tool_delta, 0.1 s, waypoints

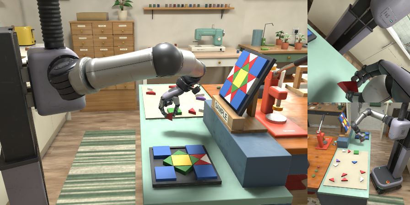R 60 390 893, 0 100 -1, -99 0 10, 17, tips 12 23 104, 21 53 105, 5 52 105, -8 36 47. Base. Camera 1269, 0 36 93, 100 0 0

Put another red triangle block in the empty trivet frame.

R506499499501500501485t502512497i499494498m500494498r500500500 B491427453
